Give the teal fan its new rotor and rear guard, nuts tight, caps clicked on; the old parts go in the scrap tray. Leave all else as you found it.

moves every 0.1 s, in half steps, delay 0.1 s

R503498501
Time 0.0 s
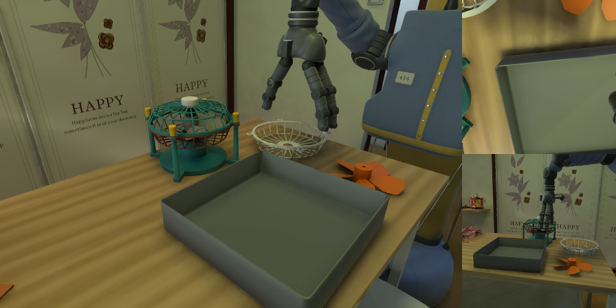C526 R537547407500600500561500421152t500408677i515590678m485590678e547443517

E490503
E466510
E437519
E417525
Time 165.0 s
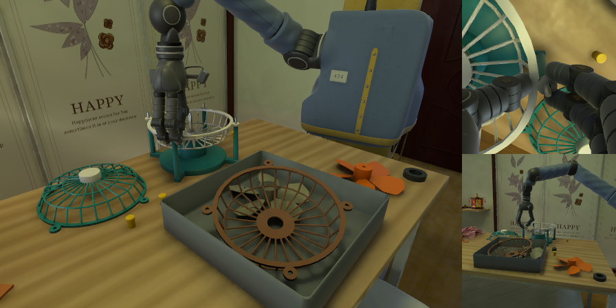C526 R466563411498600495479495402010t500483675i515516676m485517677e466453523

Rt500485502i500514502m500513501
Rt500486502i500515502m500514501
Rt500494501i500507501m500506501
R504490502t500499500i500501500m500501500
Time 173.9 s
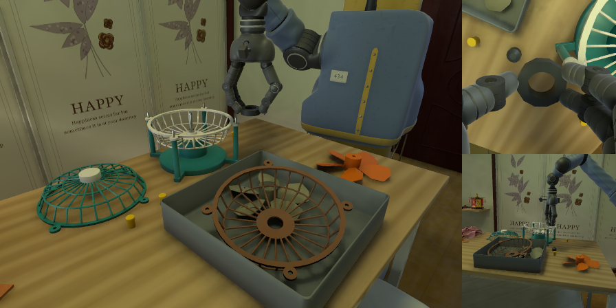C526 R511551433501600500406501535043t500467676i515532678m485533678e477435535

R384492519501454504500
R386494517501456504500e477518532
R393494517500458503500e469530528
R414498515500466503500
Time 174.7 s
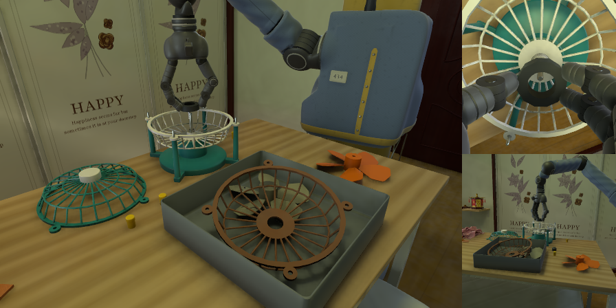C526 R472550440501600500401501484043t500467676i515532678m485533678e468441548

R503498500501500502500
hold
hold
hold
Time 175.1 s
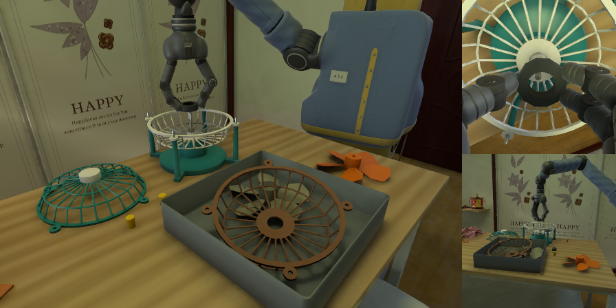C526 R472550440500600501401500484043t500467676i515532678m485533678e469441548

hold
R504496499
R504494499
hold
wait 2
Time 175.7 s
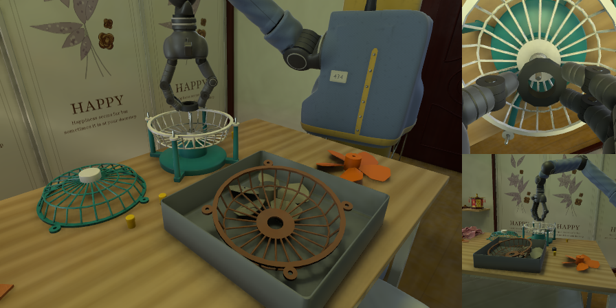C526 R472550439500600501401500484043t500467676i515532678m485533678e469441547

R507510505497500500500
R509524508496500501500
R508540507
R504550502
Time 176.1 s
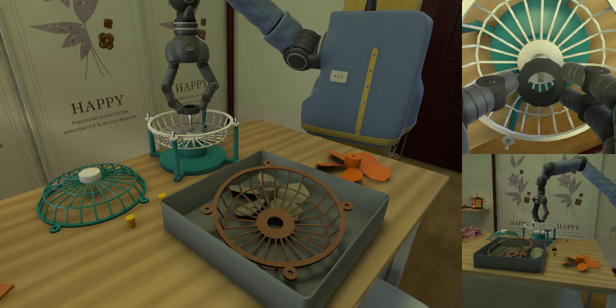C526 R473553440500600499401499484043t500467676i515532678m485533678e467442549

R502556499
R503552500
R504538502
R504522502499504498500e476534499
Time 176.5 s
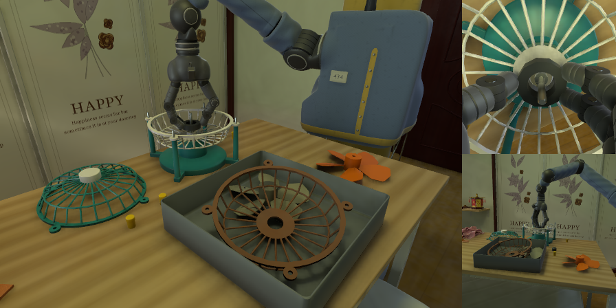C526 R473565440500600499401500484043t500467676i515532678m485533678e463448547

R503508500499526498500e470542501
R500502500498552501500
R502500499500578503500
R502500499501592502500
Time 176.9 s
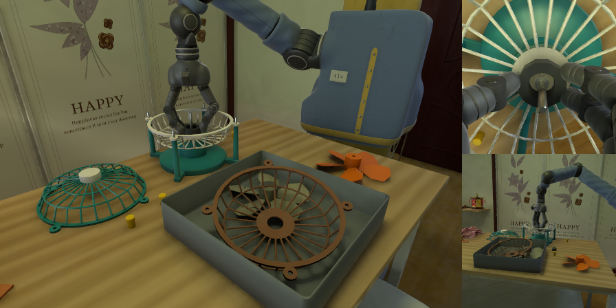C526 R473567440500600498400500509041t500469676i515531678m485534678e459454547

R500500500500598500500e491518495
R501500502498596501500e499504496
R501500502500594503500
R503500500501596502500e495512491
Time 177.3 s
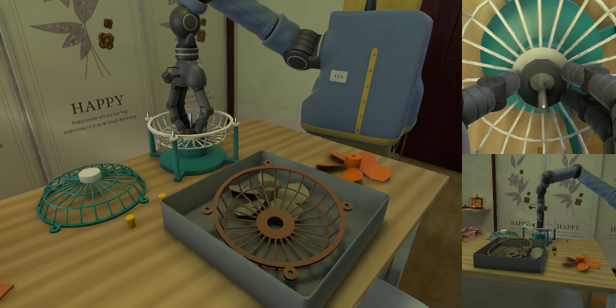C526 R472567440499600498428501570041t500469676i515531678m485534678e458456547

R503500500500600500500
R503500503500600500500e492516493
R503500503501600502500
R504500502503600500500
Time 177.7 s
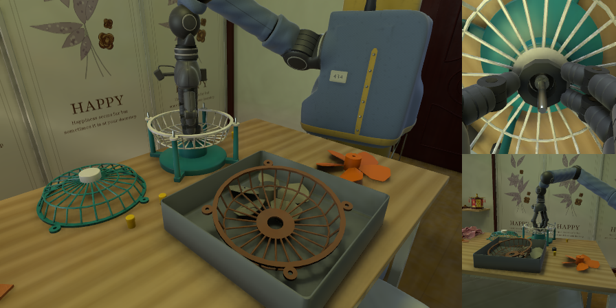C526 R471567440499600499491501600041t500469676i515531678m485534678e456459547

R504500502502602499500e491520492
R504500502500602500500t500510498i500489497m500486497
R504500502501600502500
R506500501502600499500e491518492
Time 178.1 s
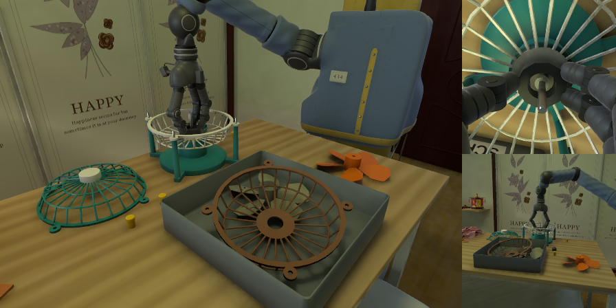C526 R471567441498600500559501581042t500469676i515531678m485534678e454462546

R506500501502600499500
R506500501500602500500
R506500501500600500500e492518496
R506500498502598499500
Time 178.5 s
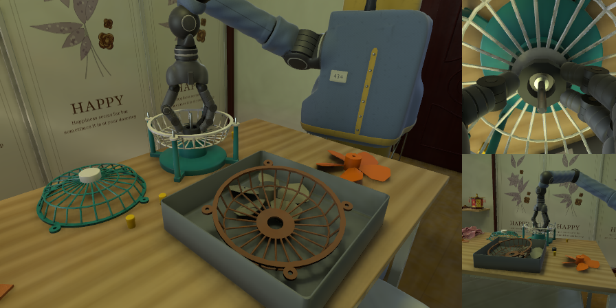C526 R471567441499600500597501522042t500468676i515531678m485534678e453465546

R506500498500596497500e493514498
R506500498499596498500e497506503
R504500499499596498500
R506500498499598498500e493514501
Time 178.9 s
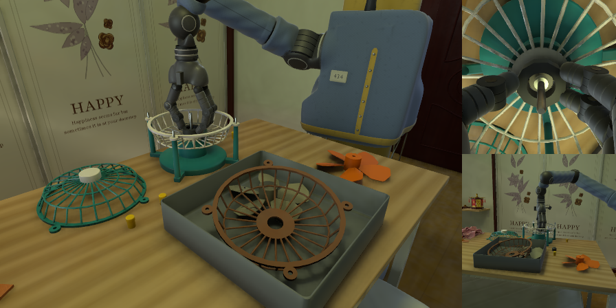C526 R472567442499600501590501456042t500468676i515530678m485533678e452466546

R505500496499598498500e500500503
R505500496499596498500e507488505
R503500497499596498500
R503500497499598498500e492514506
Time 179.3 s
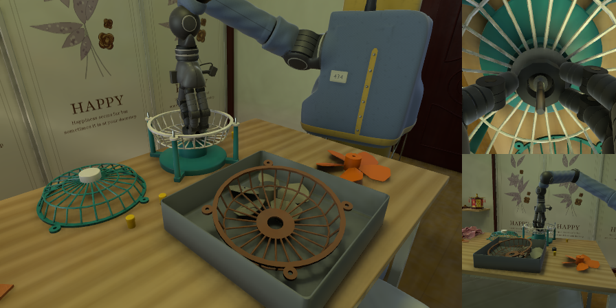C526 R472567442500600501541501409041t500467676i515530678m485533678e453465546

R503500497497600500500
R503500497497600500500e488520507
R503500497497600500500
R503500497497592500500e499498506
